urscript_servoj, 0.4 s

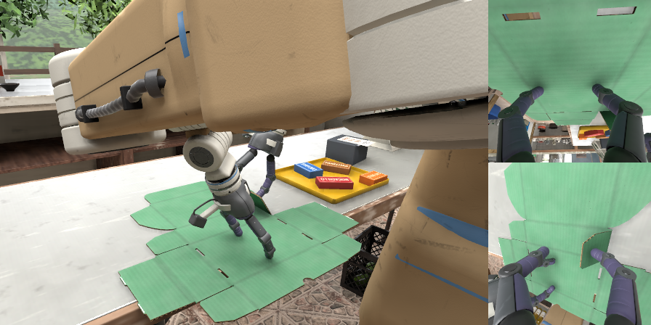R joints 88 1 -103 38 -61 22 -136, 533 -67 869, 8 38 -92, 1 -92 -38, 67, tips 0 -41 146, 0 43 147. L joints 75 9 -90 68 -61 0 -35, 426 7 818, -1 -43 -90, 100 -2 0, 78, tips 0 45 146, 0 -50 146. Torso joints 496. Base. Camera -18 402 1183, 73 -60 -32, -63 -78 4
servoj([1.5337, 0.0190, -1.7947, 0.6657, -1.0574, 0.3870, -2.3819]) # right
rq_move(119) # right
set_thumb([0.000, -0.041, 0.146]) # right
set_index([0.000, 0.043, 0.147]) # right
servoj([1.3138, 0.1494, -1.5658, 1.1918, -1.0567, 0.0075, -0.6101]) # left
rq_move(97) # left
set_thumb([0.000, 0.045, 0.146]) # left
set_index([0.000, -0.050, 0.146]) # left
set_torso([0.496])
set_base([0.000, 0.000, 0.0000])

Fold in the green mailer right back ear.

servoj([1.4897, -0.2455, -2.1335, 0.3525, -0.9322, 0.6241, -2.2608]) # right
rq_move(127) # right
set_index([0.000, 0.038, 0.147]) # right
servoj([1.2978, 0.1429, -1.5764, 1.1777, -1.0434, -0.0046, -0.6141]) # left
rq_move(95) # left
set_thumb([0.000, 0.048, 0.147]) # left
set_index([0.000, -0.047, 0.147]) # left
set_base([0.000, 0.000, 0.0002])
